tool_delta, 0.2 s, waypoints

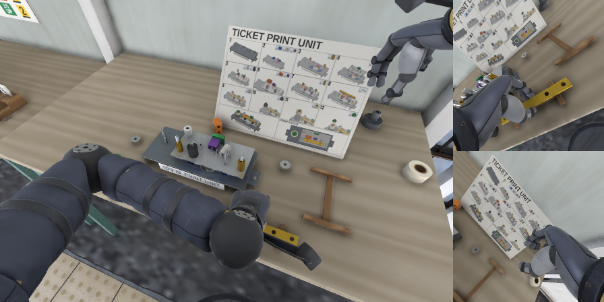R 285 241 347, 0 100 0, 9 0 100, 36, tips 15 21 125, 23 72 125, 6 73 125, -10 40 66, -21 39 59. L 60 498 193, 0 100 1, -34 1 -94, 17, tips 14 -30 124, 24 -61 126, 6 -62 126, -10 -43 56, -22 -41 51. Base. Head 0 50. Camera 1376, -1 77 64, 100 1 0

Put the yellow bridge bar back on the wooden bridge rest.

R500500500500500500501t500499500m500500500r500500500l500500500 L500499505500499499485t502483494i499509497m499509496r500500500l500500500 B500500500
